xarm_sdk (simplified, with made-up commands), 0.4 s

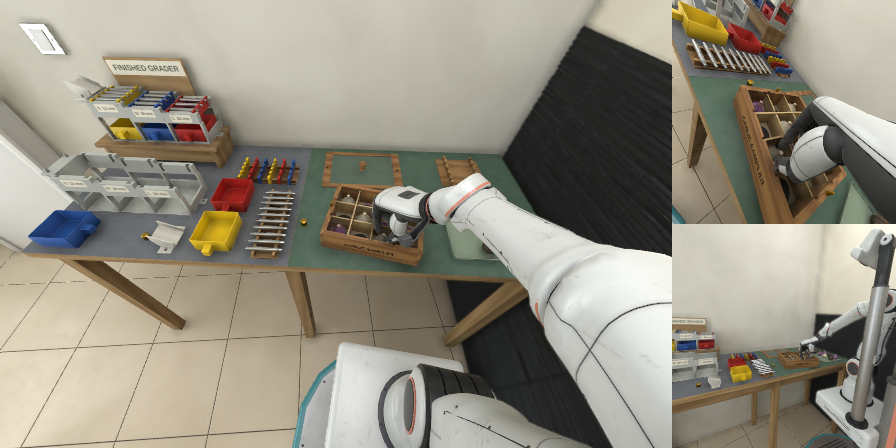R 452 103 64, 7 5 -100, 76 64 8, 4, tips 22 48 176, 22 85 178, 9 62 96, -13 58 85, -31 57 77. Base. Camera 16 169 614, 63 10 -77, 16 -99 0
arm.set_servo_cartesian([451.8, 102.7, 63.8, 175.1, 0.2, 129.8])
arm.set_gripper_position(22)
arm.move_thumb(21.6, 48.4, 176.4)
arm.move_index(22.3, 84.8, 178.2)
arm.move_middle(9.1, 61.6, 95.8)
arm.move_ring(-13.3, 57.9, 84.6)
arm.move_little(-31.2, 57.0, 77.2)
base.move(0.0, 0.0, 0.0)

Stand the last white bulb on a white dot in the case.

arm.set_servo_cartesian([452.2, 102.2, 67.0, 175.2, 0.2, 129.8])
arm.move_thumb(21.6, 47.5, 176.4)
arm.move_index(22.5, 83.8, 178.1)
arm.move_middle(9.2, 60.4, 102.4)
arm.move_ring(-14.3, 57.0, 88.6)
arm.move_little(-30.9, 57.0, 80.0)
